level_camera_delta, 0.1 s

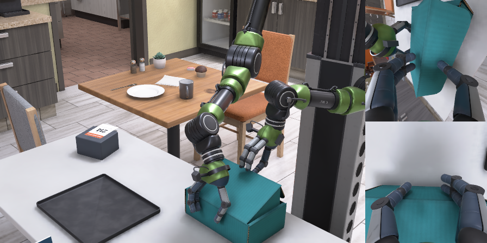R 61 757 1088, -19 96 -22, -75 0 66, 60, tips 0 -39 146, 12 37 146, -12 38 147. L 195 683 1201, -54 68 -49, 46 73 51, 43, tips 0 31 146, 12 -29 147, -12 -29 146. Base. Camera 825, 0 40 92, 100 1 0

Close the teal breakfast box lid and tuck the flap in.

R500501500500500500501t500500500i500500500m500500500 L492485493500500500499t500499499i500500500m500500500 B500500500
